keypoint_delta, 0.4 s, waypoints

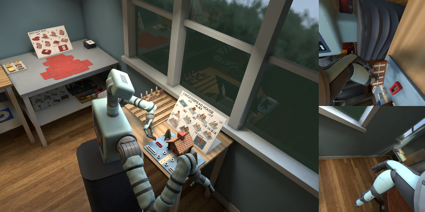R 262 1019 599, 0 100 0, 93 0 -36, 81, tips 13 -10 103, 18 89 104, 3 90 105. L 5 1204 1117, 47 77 -44, 64 4 77, 2, tips 12 -32 104, 19 -47 106, 4 -47 107. Base. Camera 1297, 3 64 77, 100 -5 0

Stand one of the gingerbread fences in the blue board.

R501500500498499500498501500 L511514438481500479483500489t502488496i499504499m500504498 B500500500
